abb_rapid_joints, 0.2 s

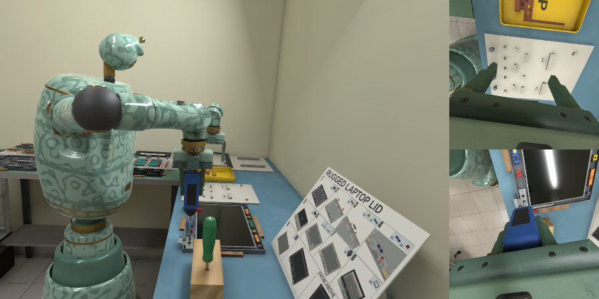R joints 118 55 -108 120 -113 99 -69, 432 -244 178, 1 0 -100, 98 18 1, 42. L joints 88 63 -79 117 -132 115 105, 438 297 145, 0 1 -100, 100 0 0, 97. Torso joints 287. Base. Camera 550 -1070 488, -4 98 -21, 100 5 7
T_ROB_R: MoveAbsJ [117.7,55.5,-108.0,119.8,-113.5,99.2,-68.5], vmax, fine, tool0;
T_ROB_R: g_MoveTo 41.8;
T_ROB_L: MoveAbsJ [88.3,63.4,-79.1,117.0,-132.0,114.6,105.3], vmax, fine, tool0;
T_ROB_L: g_MoveTo 97.3;
Set_torso [287.4];
Set_base [0.0,0.0,0.0];

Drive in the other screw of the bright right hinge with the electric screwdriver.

T_ROB_R: MoveAbsJ [118.5,55.4,-107.7,119.7,-113.0,100.0,-69.1], vmax, fine, tool0;
T_ROB_R: g_MoveTo 31.9;
T_ROB_L: MoveAbsJ [88.2,63.5,-79.1,117.1,-132.0,114.5,105.3], vmax, fine, tool0;
